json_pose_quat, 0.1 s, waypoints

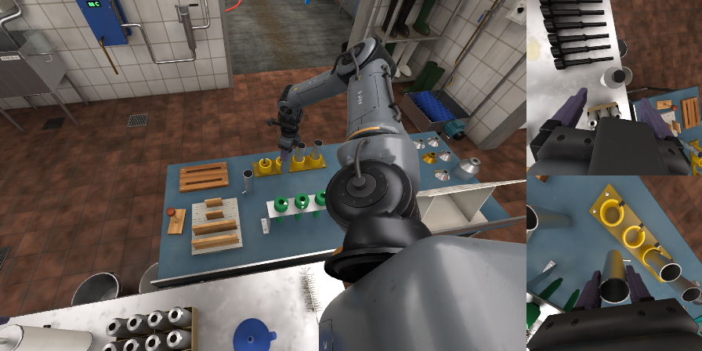R 152 -747 188, 0 1 -100, -32 -95 -1, 43. L 667 -1 425, 40 -14 -90, -7 -99 12, 94. Base. Head -83 54. Camera 169 -73 937, 7 -59 -80, -99 -12 0
{"right": {"position": [0.152, -0.747, 0.188], "rotation": [0.003, -0.986, 0.164, 0.001], "gripper": 0.043}, "left": {"position": [0.667, -0.001, 0.425], "rotation": [0.068, 0.976, -0.024, 0.207], "gripper": 0.094}, "base": [0.000, 0.000, 0.000], "head": [-1.447, 0.935]}

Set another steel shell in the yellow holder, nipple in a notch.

{"right": {"position": [0.155, -0.767, 0.188], "rotation": [0.002, -0.999, -0.036, 0.001], "gripper": 0.028}, "left": {"rotation": [0.067, 0.976, -0.024, 0.204]}}
